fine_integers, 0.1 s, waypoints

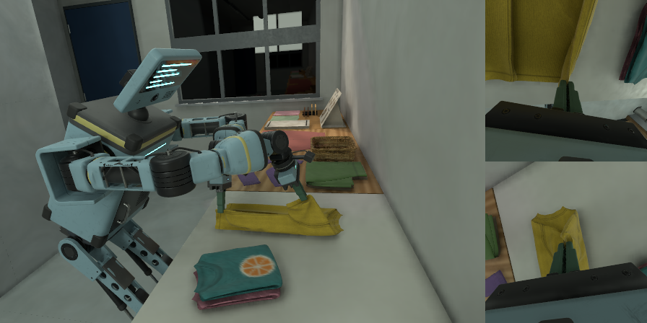R 695 -63 136, 40 19 -90, 0 -98 -21, 3. L 413 -45 68, 0 -31 -95, -1 -95 31, 2. Base. Camera 724 -956 556, -22 92 -31, 97 21 -7
69534,-6282,13625,-28715,616,-5991,306,41328,-4482,6761,28217,-167,41,240,0,0,0

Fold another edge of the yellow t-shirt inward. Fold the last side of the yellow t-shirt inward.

69599,-2859,11185,-28331,1178,-6330,0,41286,-3023,6063,27526,-158,19,4,11,2,-2
